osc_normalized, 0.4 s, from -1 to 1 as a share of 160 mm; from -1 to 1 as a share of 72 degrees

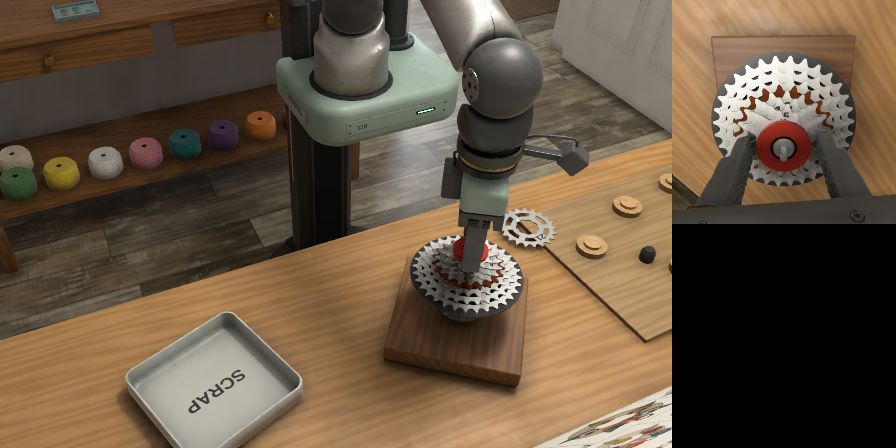R 646 -122 151, 0 0 -100, 83 -56 0, 50. Base. Camera 1123 -512 711, -68 30 -66, 41 91 0

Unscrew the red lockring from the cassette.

[0.001, 0.000, 0.000, 0.001, -0.002, -0.695, 0.09, 0.000, 0.000, 0.000]
